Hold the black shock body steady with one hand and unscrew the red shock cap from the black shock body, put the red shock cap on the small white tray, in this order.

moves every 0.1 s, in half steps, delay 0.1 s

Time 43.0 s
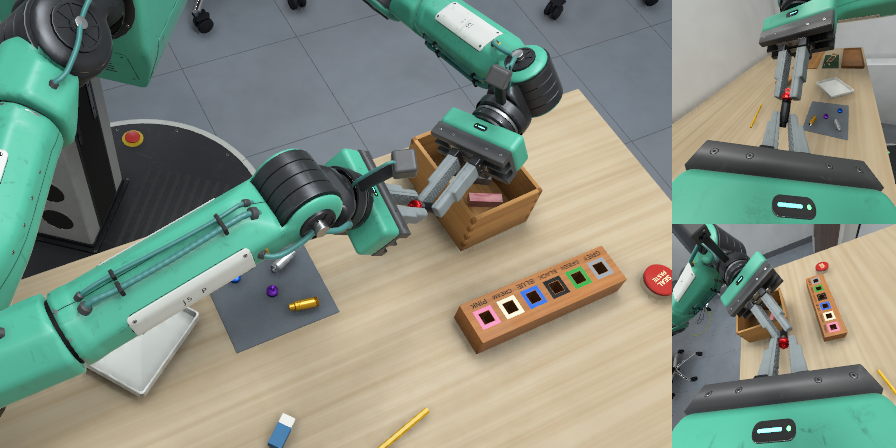C557 R545697383568562540541512410015e427679318 L548702386440528425432532566013e545717508

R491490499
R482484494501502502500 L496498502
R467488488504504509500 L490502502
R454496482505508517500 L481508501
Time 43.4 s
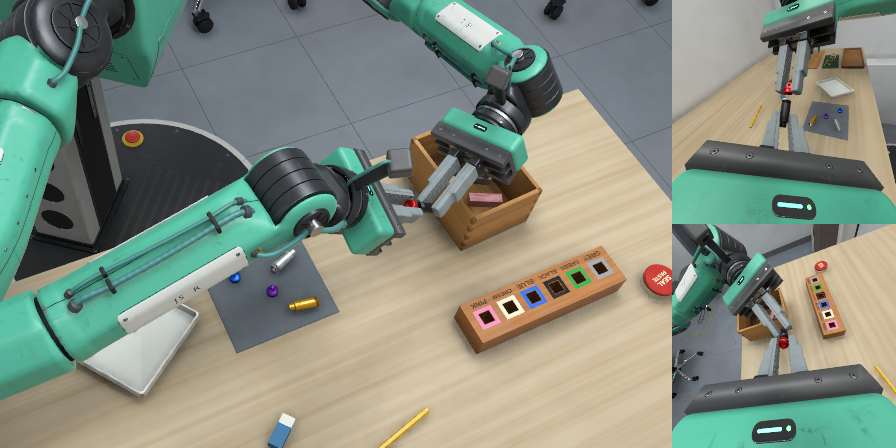C557 R542695382568562539540514409015e425678318 L548702386440528425432532566013e545717508

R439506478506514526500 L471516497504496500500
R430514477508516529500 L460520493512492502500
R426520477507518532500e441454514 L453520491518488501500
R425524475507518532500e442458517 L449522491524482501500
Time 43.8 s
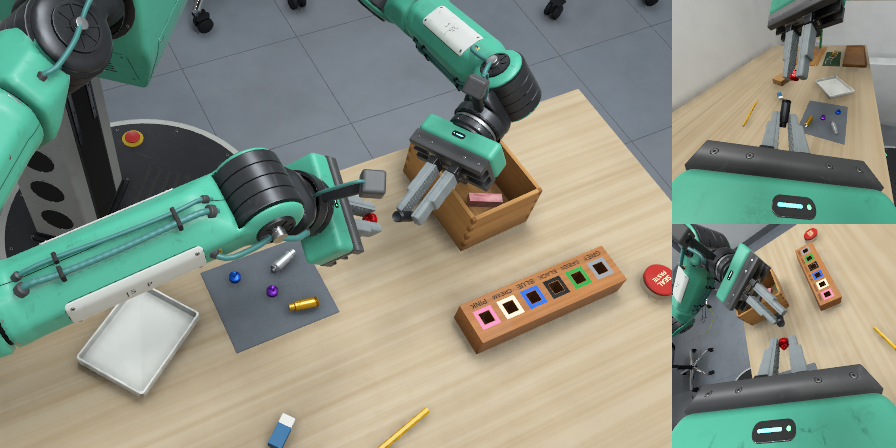C557 R529697377559572537527525407015e413667320 L541706384443532425430528565013e544719509

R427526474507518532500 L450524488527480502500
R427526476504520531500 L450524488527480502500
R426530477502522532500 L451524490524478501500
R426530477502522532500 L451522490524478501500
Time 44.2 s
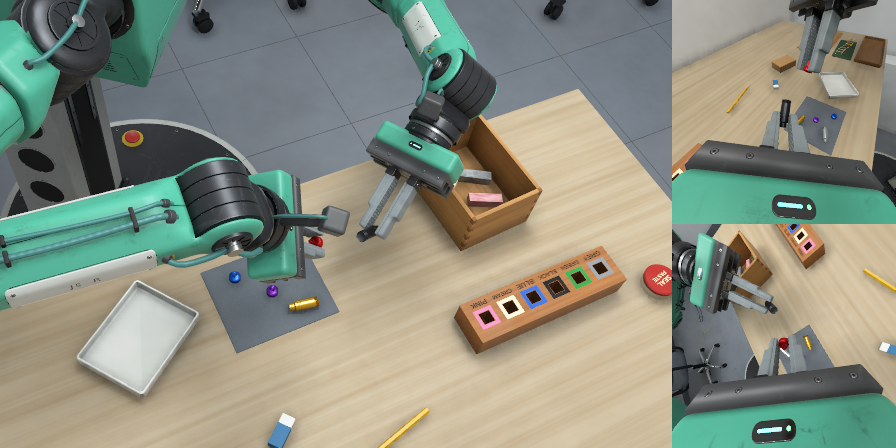C557 R514703371547582533506534406015e401657325 L530711382454546424420515558013e546717511

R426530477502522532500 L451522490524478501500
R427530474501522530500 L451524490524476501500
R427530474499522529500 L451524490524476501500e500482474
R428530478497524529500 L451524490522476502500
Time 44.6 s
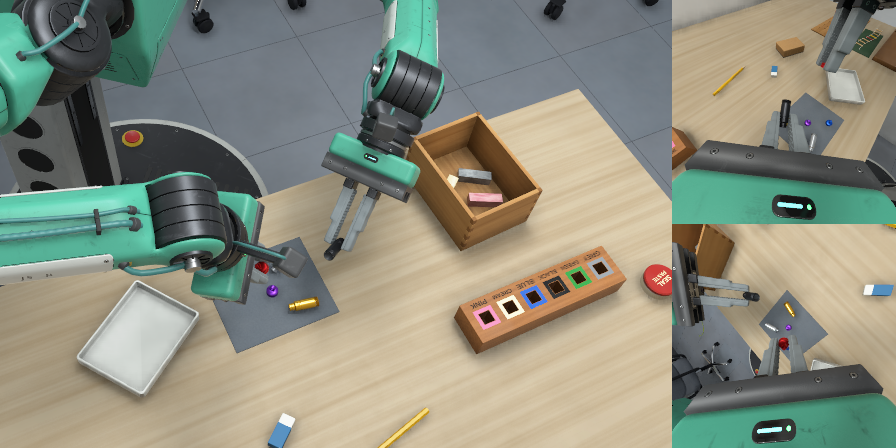C557 R498710366533590528483535408015e391647331 L520717380467559427411506545013e548712510

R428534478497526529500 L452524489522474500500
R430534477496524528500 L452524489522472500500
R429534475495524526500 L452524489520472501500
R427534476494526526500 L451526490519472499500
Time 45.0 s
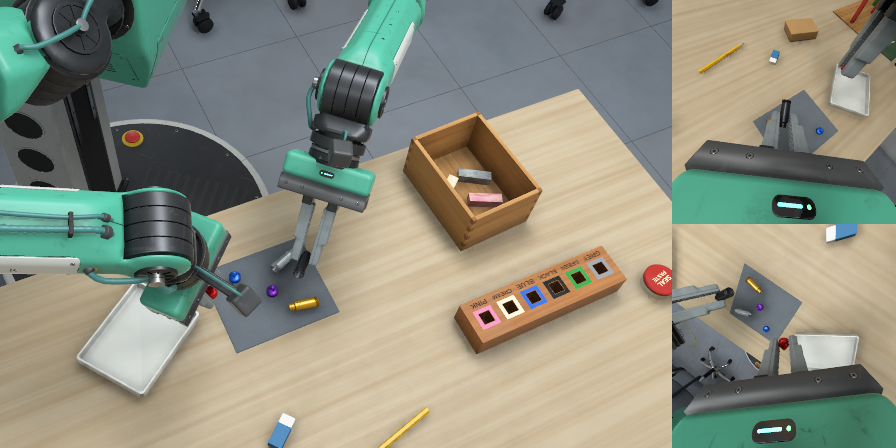C557 R482718361518596522460528413015e385638338 L510722377480570432404500528013e547708502

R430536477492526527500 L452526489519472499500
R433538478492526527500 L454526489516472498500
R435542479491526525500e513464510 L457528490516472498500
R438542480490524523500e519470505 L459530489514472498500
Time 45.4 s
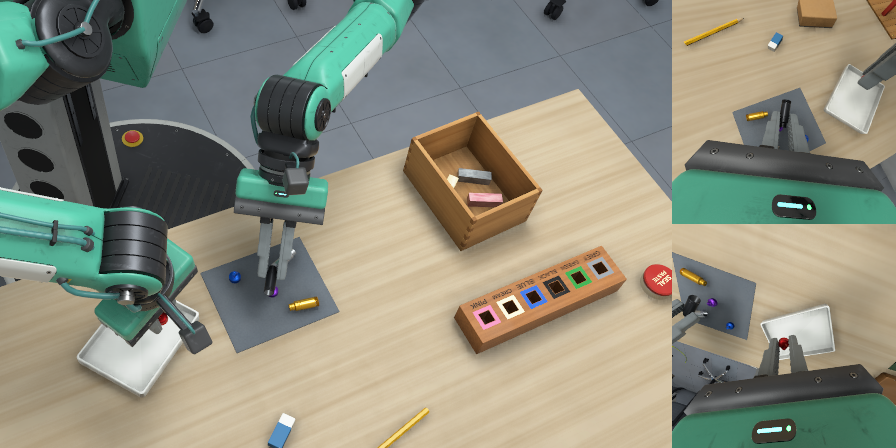C557 R468727356502599516439514422015e383630343 L500728375495579439400499507013e542706492

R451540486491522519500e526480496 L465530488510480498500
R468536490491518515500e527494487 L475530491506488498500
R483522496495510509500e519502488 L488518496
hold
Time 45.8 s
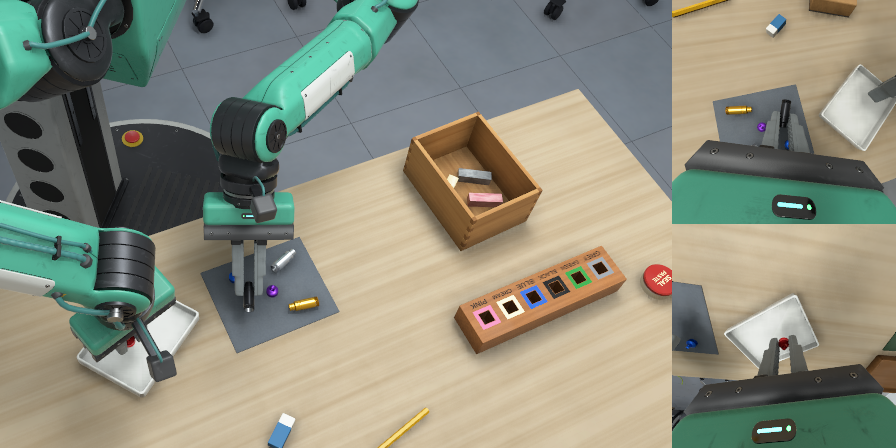C557 R458735353491599510427501431015e388626343 L494735372504583444400500494013e537706484

hold
L499498503500500500500
R501500502 L500500500
R501510502 L498510496
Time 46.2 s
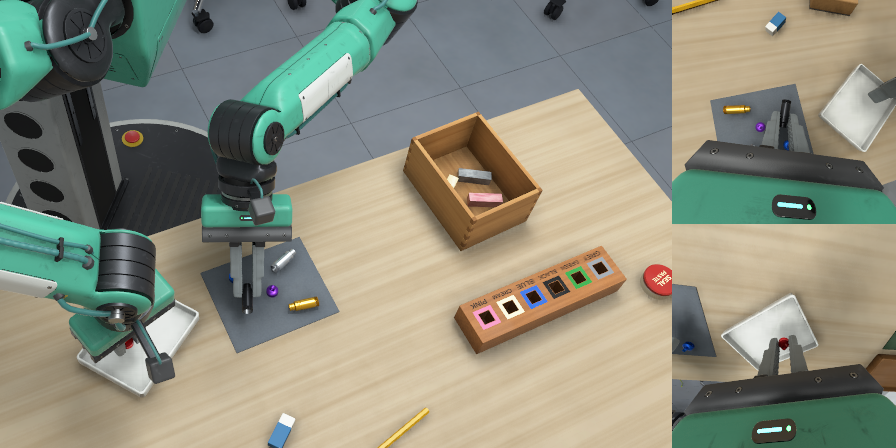C557 R458736353491599510427500432015e389626342 L493735372504583444400500494013e536707483

R499522503 L500520494
R499524503 L500524494
R500518500 L498520496
R499512503 L498514501
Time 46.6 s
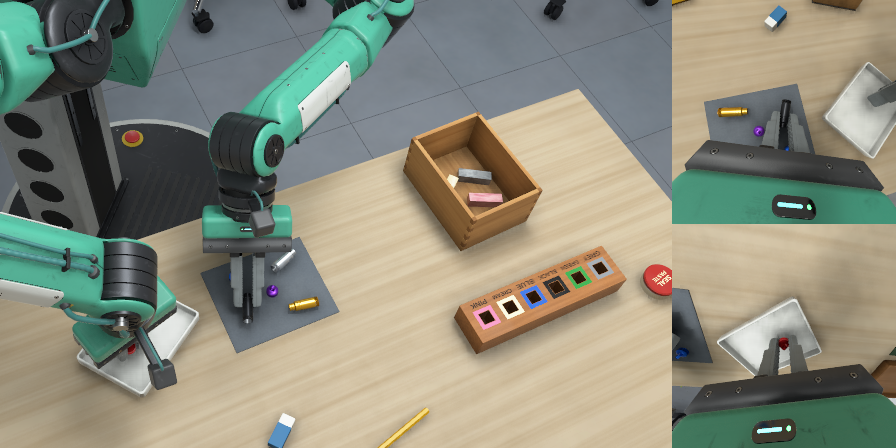C557 R458740353491599510427500432015e391628340 L494740370504583444400500494013e535708483

R499510503 L499510503
hold
R498500501
hold
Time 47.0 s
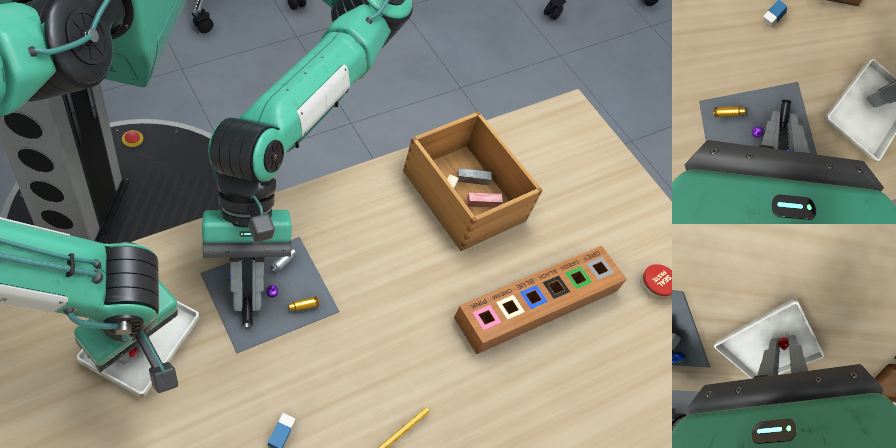C557 R458742353491599510427500432015e392629338 L493742370504583444400500494013e535709483

hold
R499498503500500500517 L499500503500500500513
L499498503
L501498502
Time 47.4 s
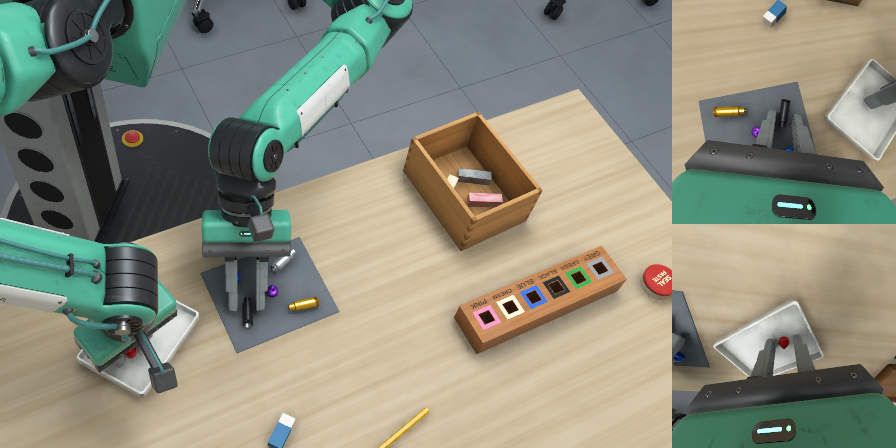C557 R458742353491599510427500432032e392629338 L493742370503583444400500494026e535709483

hold
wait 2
R500496500 L498496501
R500486500 L499484503
R498472501 L498472505
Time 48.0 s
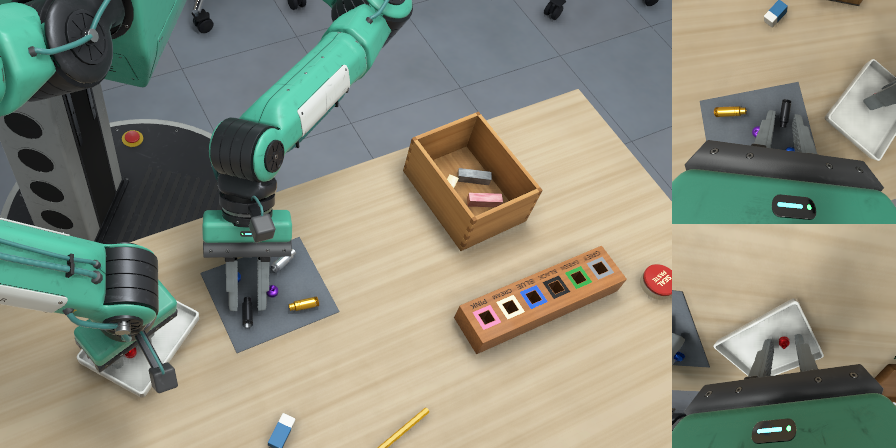C557 R458742352490599510427500431032e392629338 L494741370504583444400500494026e535709483

R499458503 L497458514
R502448499 L496450521
R505436496 L497444534
R507430495 L495442545
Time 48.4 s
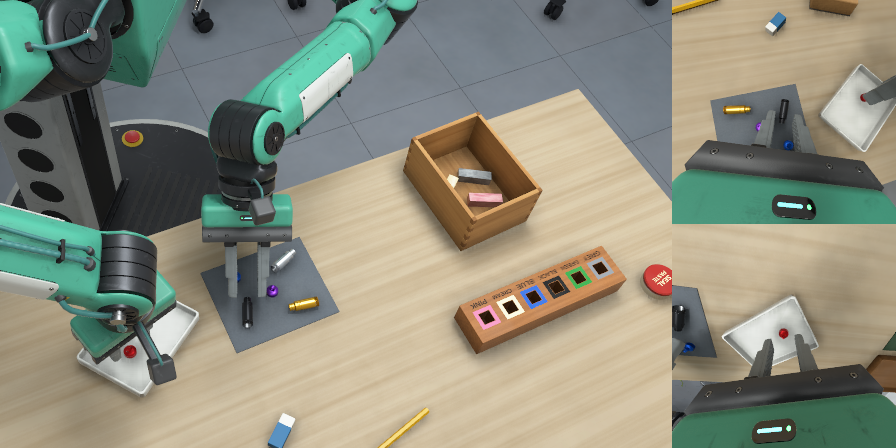C557 R459734352491599510427500432032e388625343 L493734373504583444400500494026e537706483

R507436495 L495450550e517490519
R506448493 L494464544
R503470497 L495482526
hold
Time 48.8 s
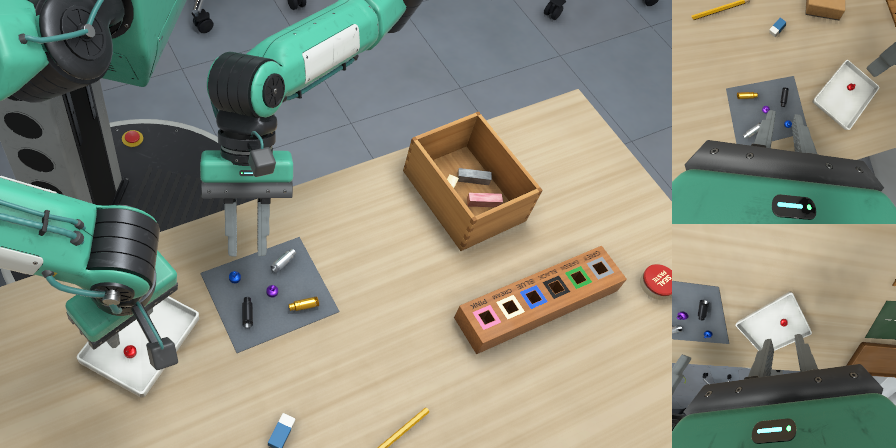C557 R460721351491599510427500432032e384622348 L493724382504583444400500494026e541703488

hold
hold
R499498503498500501500
hold
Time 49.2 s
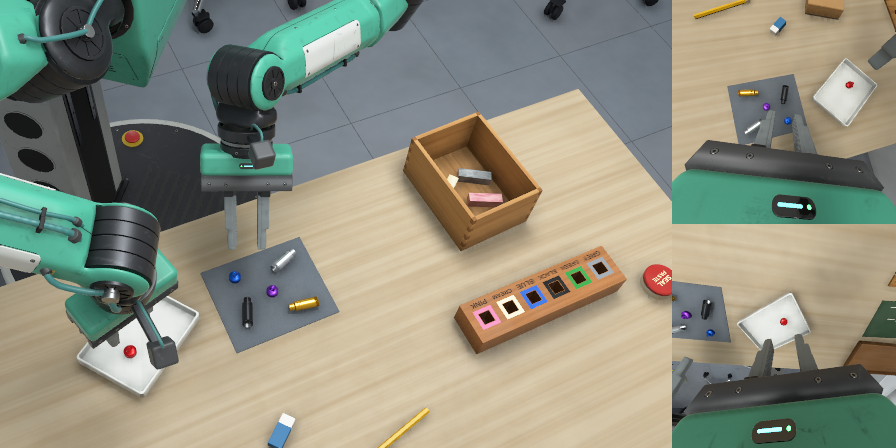C557 R460720350491599511427501432032e383622348 L493723383504583444400500494026e541703488

hold
hold
hold
hold
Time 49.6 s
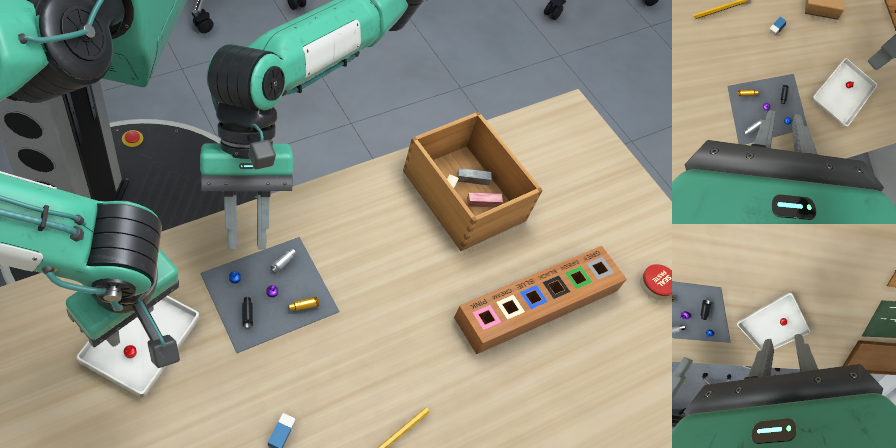C557 R460720350490599510427500432032e383622348 L493723383504583444400500494026e541703488

hold
hold
hold
hold
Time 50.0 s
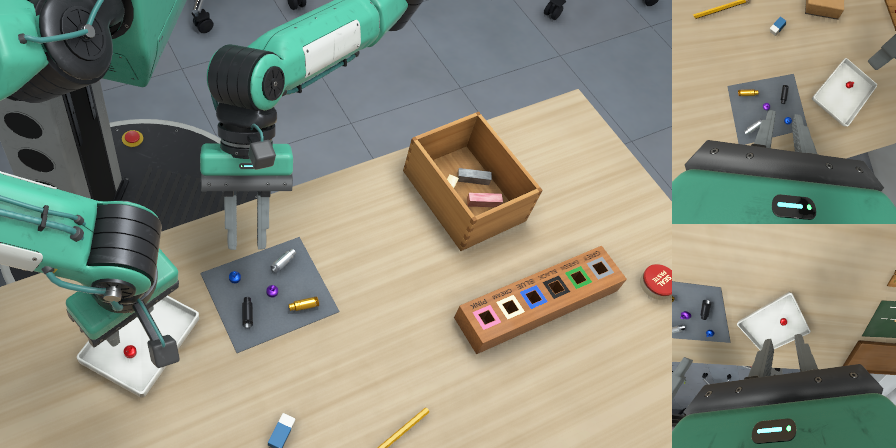C557 R460720350490599510427500432032e383622348 L493723383504583444400500494026e541703488

hold
hold
hold
hold
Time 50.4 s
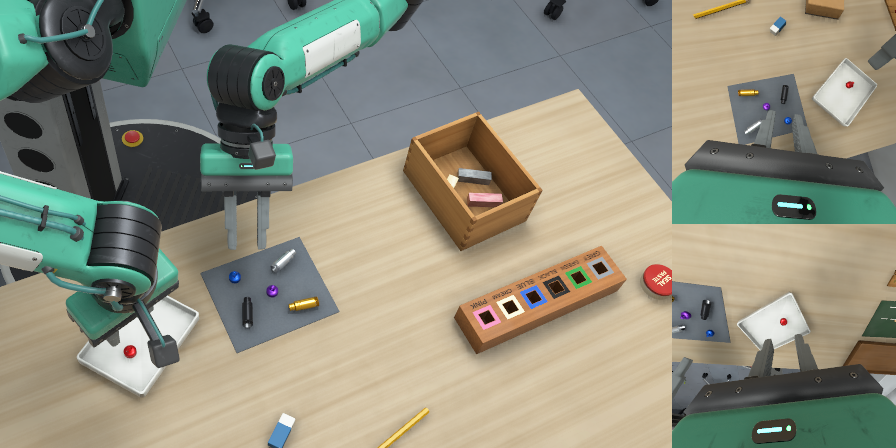C557 R460720350490599510427500432032e383622348 L493723383504583444400500494026e541703488

done
